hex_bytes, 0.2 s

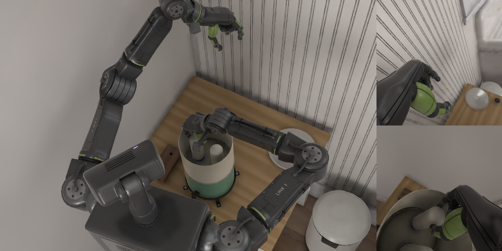R -126 1461 800, 0 100 0, -80 0 60, 22, tips 14 21 124, 16 73 125, 6 44 69, -10 40 61, -21 40 55. L 6 1122 935, 24 96 -14, -91 17 -38, 33, tips 15 -14 124, 15 -80 126, 6 -43 74, -10 -40 66, -21 -39 60. Base. Camera 1771, -9 86 50, 99 10 0

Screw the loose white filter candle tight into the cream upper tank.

7FD8038007FE809BBBEBA8008008008008008008008017EA8017FF7EA7FD8027F1800800800800800800A93800800800800800800800800800800800800800800800800800800
